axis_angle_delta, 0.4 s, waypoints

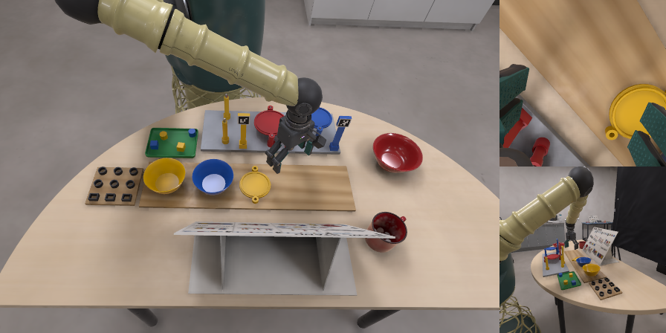R 678 2 98, 0 0 -100, 24 -97 0, 105. Camera 1149 -330 827, -53 24 -81, 36 93 4

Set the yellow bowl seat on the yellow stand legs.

position: 0.1 -9.7 -4.6; rotation: -0.03 -0.07 1.00 6.1
